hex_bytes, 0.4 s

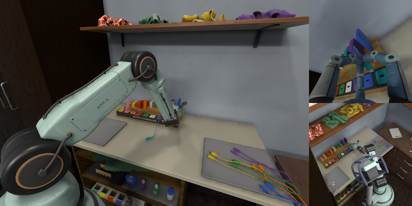R 139 417 871, 21 21 96, 21 95 -25, 3, tips 0 -2 132, 13 6 132, -11 5 131. Base. Camera 551, 0 40 92, 100 0 0

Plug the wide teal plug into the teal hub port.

7D992D83B7F67ED802FF2800800800800800800800800800800800800
